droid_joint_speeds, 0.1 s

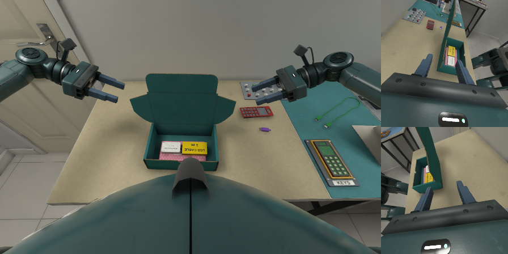R joints 63 57 -68 78 137 -71 -80, 510 -219 188, 2 87 -49, 100 -5 -5, 59. L joints 60 59 -61 80 139 -77 -80, 489 225 217, -5 -91 -42, -100 3 6, 57. Torso joints 415. Base. Head 0 52. Camera 105 0 536, 61 0 -79, 0 -100 0

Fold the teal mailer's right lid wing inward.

[-0.01, -0.26, 0.10, -0.43, 0.09, -0.14, -0.14, 0.47, 0.00, -0.01, 0.00, -0.01, 0.00, -0.01, 0.00, 0.48, -0.002, 0.000, 0.000, 0.00, 0.00, 0.00]
